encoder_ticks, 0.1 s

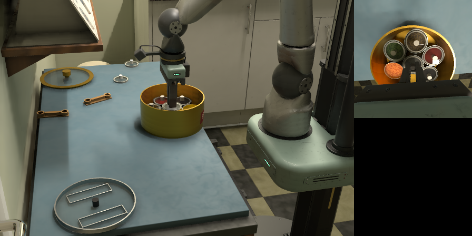R joints -18 3 -18 126 1 52 -1, 401 4 904, 0 0 -100, 1 -100 0, 11. Torso joints 394. Base. Camera 638 1080 1452, -20 -86 -48, -98 22 2
1844,2081,1844,3478,2063,2634,2035,11,394,0,0,2048

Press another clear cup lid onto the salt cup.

1844,2083,1844,3480,2064,2630,2034,0,394,0,0,2048
